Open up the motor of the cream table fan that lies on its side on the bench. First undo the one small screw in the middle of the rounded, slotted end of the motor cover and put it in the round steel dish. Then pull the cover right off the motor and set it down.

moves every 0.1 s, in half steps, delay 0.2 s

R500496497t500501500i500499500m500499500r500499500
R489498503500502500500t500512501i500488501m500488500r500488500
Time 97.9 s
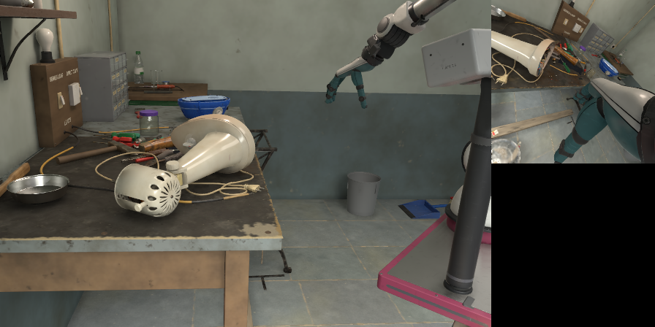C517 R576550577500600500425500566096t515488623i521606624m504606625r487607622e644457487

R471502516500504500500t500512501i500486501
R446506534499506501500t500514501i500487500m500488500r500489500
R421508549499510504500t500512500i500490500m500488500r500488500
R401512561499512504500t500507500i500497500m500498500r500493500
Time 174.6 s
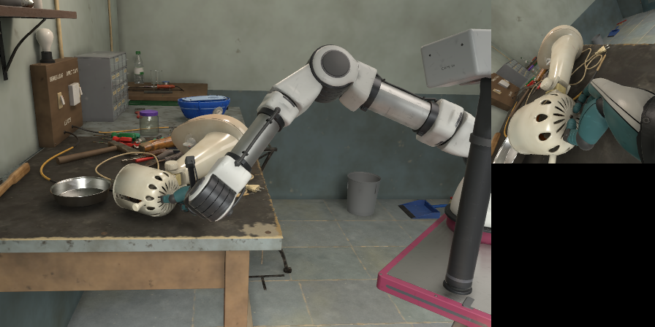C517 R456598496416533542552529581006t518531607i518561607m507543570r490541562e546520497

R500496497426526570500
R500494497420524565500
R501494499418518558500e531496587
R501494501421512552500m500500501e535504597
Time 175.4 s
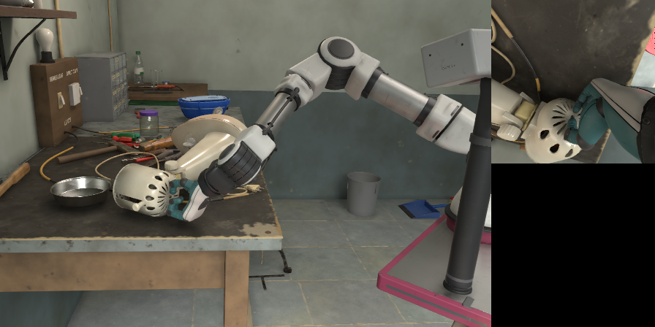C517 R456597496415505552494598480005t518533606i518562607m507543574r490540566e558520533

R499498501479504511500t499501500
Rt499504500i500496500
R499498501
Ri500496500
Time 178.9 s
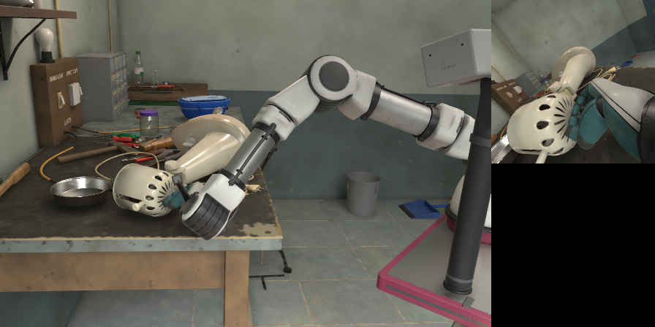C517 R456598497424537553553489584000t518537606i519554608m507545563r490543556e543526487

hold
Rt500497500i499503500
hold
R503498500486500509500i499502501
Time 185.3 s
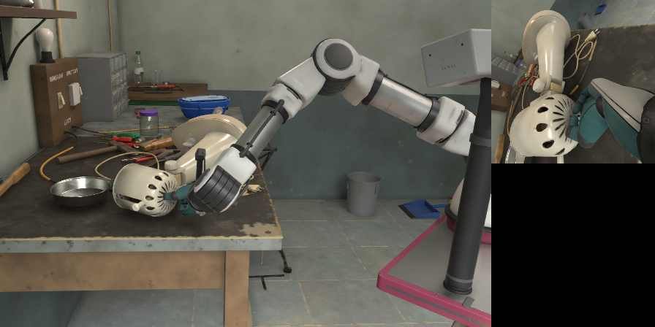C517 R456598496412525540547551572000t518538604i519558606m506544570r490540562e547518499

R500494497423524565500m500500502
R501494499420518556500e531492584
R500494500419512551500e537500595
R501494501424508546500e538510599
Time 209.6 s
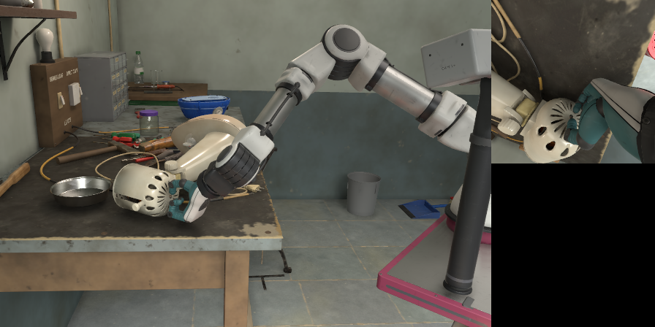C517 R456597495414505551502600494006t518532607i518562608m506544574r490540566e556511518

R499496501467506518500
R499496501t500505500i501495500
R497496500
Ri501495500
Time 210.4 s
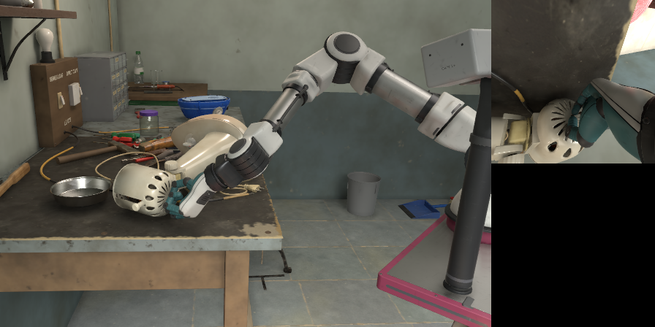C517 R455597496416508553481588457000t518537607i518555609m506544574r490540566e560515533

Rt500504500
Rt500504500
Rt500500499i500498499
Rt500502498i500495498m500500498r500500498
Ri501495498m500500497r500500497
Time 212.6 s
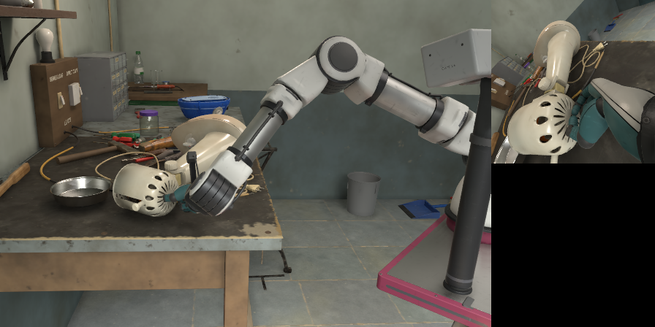C517 R456598496418537544553521582000t518538607i519555608m506544568r490541560e547516491

R503498500528500485500
Ri501495498m500500497r500501497
hold
hold
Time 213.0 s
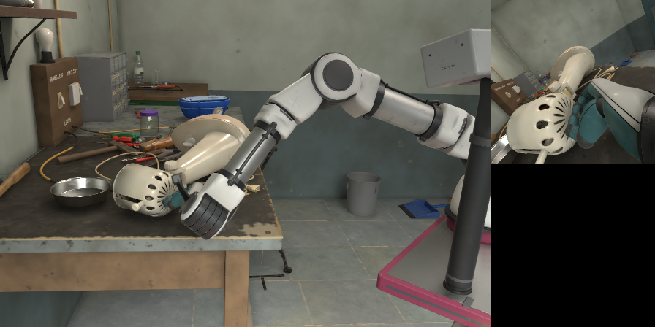C517 R457598497424537554554489584000t519538606i519555608m506544566r490542558e544524483

Rt500503498i500497498
Rt500500499i499500500m500500501r500500501
Rt500498500i500502500
R501496499t500495501i500505500
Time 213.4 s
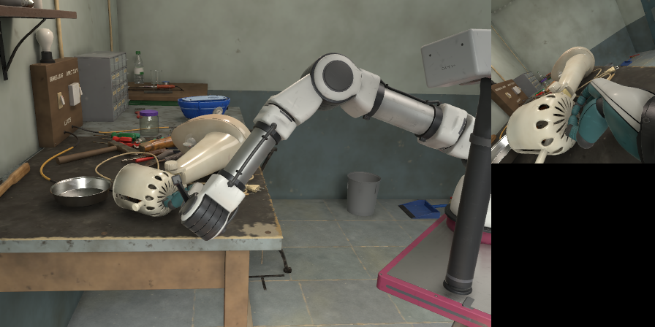C517 R457598497424537554554489584000t519538606i519555608m506544564r490543556e544524482

R501496499t500495500i499506500m500500501r500500501
Rm500500505r500498504
Rt499499500m500500506r500498506
Rm500500506r500498506
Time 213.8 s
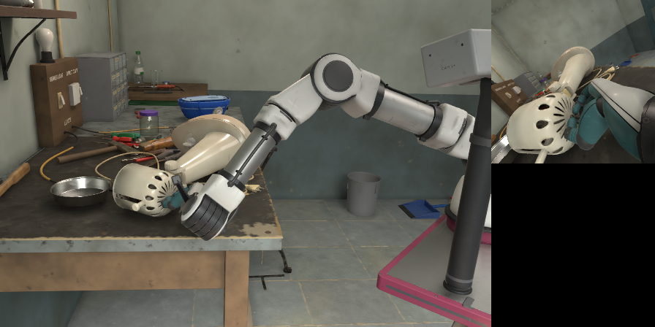C517 R457598496424537554554490584004t519533606i518560608m506544565r490543558e544524482

R503496500489500506500m500500505r500499504
R504496498468500519500r500500503
R506496497452500534500
R506496497442502547500m500500501
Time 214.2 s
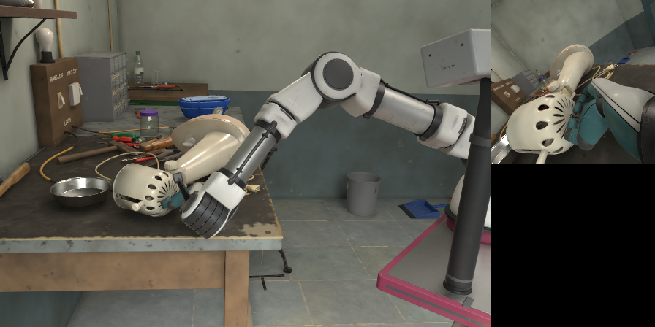C517 R457598496423537552554496584005t518533607i518562608m506543573r490540565e544524483

R501498499437508559500
R500498497434516570500
R500496497430522574500
R500496497427526572500e519482562
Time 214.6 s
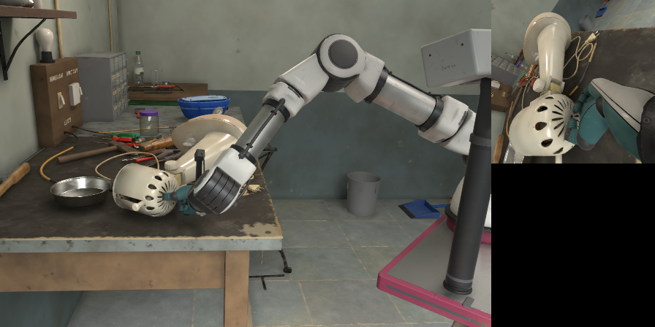C517 R456598495412522541546558567005t518533607i518562608m506543574r490540566e549514496

R500494500423524565500e523484571
R500494500417518559500e531482581
R501492499418512552500e535484588
R503494500424508546500e535496591
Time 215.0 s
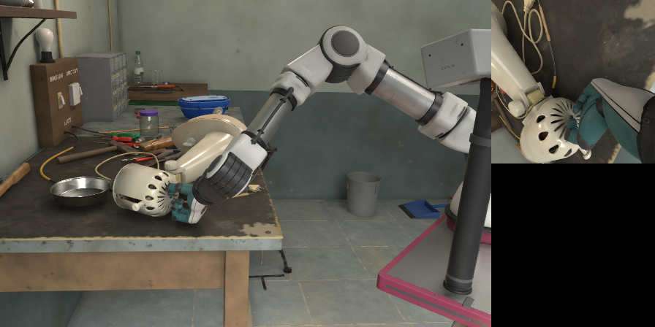C517 R456597495413506549520595523005t518533607i518562608m506543574r490540566e552511506

R501494501429508540500e532510591
R499494501437508534500
R497496503455508524500
R497496503478504512500
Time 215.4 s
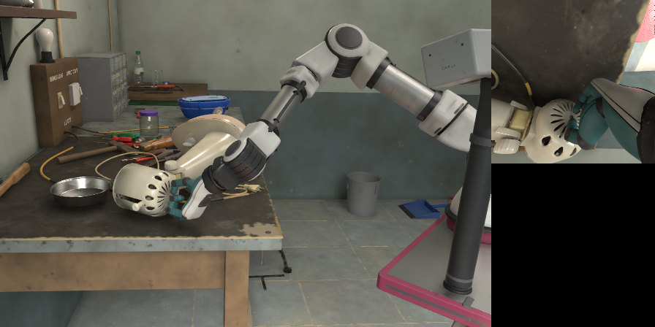C517 R456596495415506552489595470005t518533607i518562608m506543574r490540566e558510523

Rt500505500i501495500
hold
Ri501495500
Ri500495500
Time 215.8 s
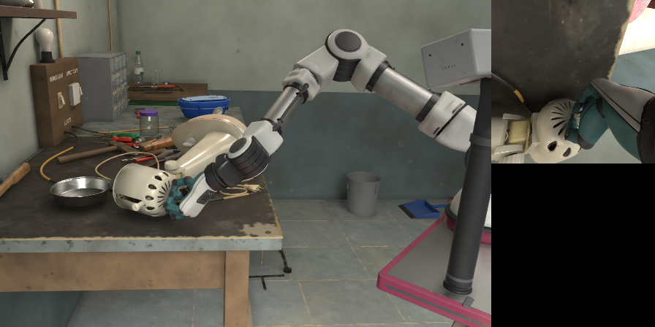C517 R455596496416508553481588456002t518535607i518559608m506543574r490540566e561513532

Ri500497500
R500498500t500496499i500499499
Rt500499499i501497498r500500499
Rt500501498i501496497m500500497r500500497
hold
Rt500502499i500496498m500500497r500500497
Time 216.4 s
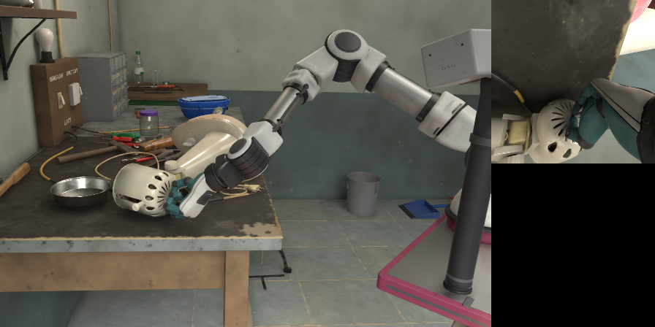C517 R455597496416508553481588456000t518536606i519555608m506543574r490540565e560513532

Rm500500497r500500497
Rm500500497
R503496500510498495500r500501498
R503496500529492486500m500500498
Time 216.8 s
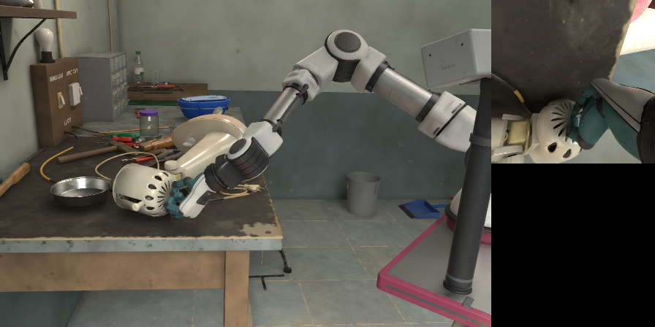C517 R455597496416508553481588457000t518537605i519555607m506544570r490540562e560513532

R501498499546490477500
R501498499556492470500
R501498499563494463500
R503498500567494458500
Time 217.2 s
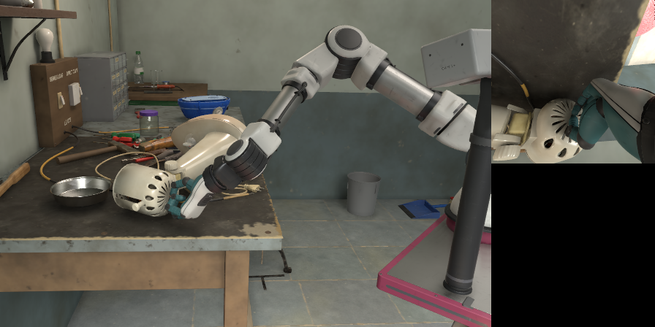C517 R455597496414505551490596473000t518537605i519555607m507544567r490541560e559510525

R503498500569492455500e470514427
R503498500572486453500e471522434
R504496501571480446500i501496498e476520441
R504496501569476438500e481518447
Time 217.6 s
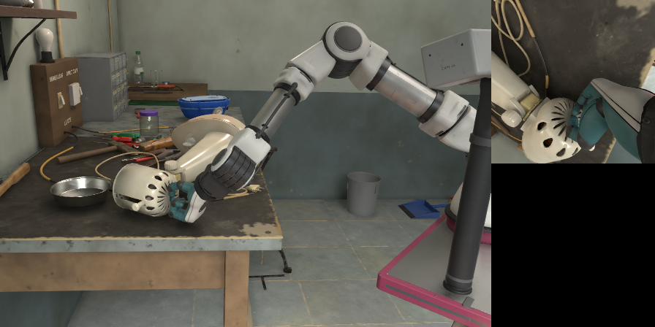C517 R455597496412507548522594526000t517537605i519555608m507544567r490541560e552511505

R504496501565478434500e482518452
R503496500559480432500t501502499e483522457
R501496499557486436500t501503499i501495498m500501499r500500499
R501496499555492447500t501505498i501494497m500501498r500501498
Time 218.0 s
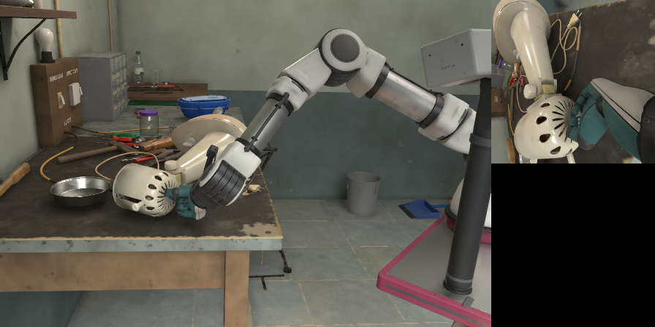C517 R456598496411521540544561566000t517537605i519555608m507544567r490541560e549513497

R501496499554498457500t500505498i501493497m500501498r500501498
R501496499550500467500i501493496m500500498r500501498
R501498499538500480500m500500498r500501498
R501498499520500491500
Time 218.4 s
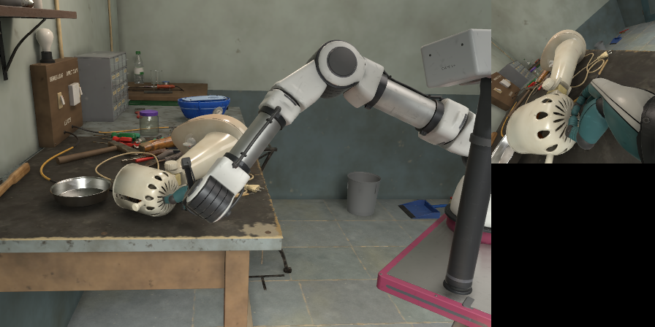C517 R457598496422538549554504584000t518537606i519554608m507545565r490542558e545521484

hold
hold
hold
hold
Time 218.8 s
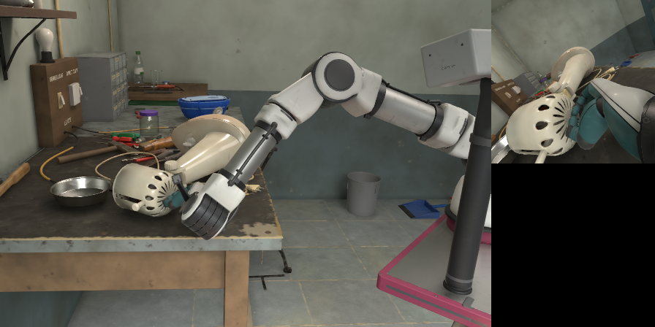C517 R457598497424537554554490584000t518537606i519554608m507545563r490543556e544523481

Rt500503499i500497498
Rt499500500i500499500
Rt500498500i500502500
R501498499t500495502i500504500
Rt500495500i499508499m500499503r500499502
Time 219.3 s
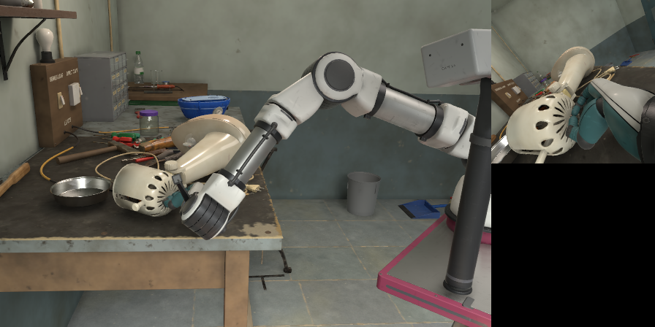C517 R457598497424537554554490584000t517537606i519555608m507545563r490543556e544523481

Rt500497500m500500506r500498506
Ri499503500m500499507r500497507
Rm500500506r500498506
R503496500489500506500m500500505r500499504
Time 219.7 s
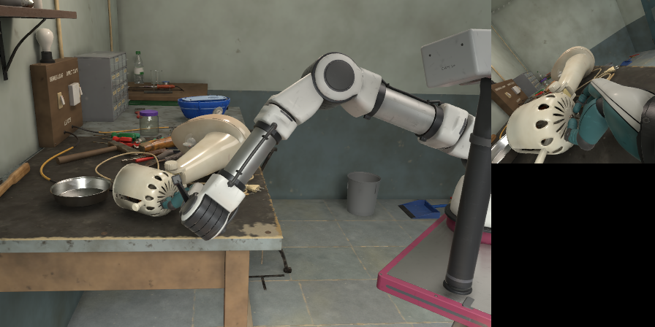C517 R457598496424537554554490584006t518532606i518562608m507544569r490541562e544524481

R504496498468500519500m500500502
R506496497450500535500m500500502
R504498498441502548500
R501498499437508559500
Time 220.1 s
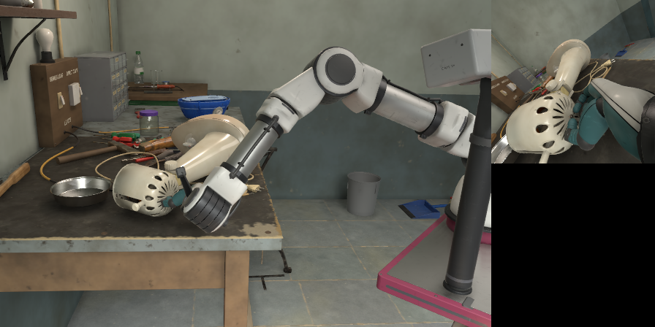C517 R457598496421537548554507584006t518532606i518562608m507544573r490540565e545521484

R500496497436516568500e520474557
R500496497430522574500
R500496497424526574500
R500494497421524566500
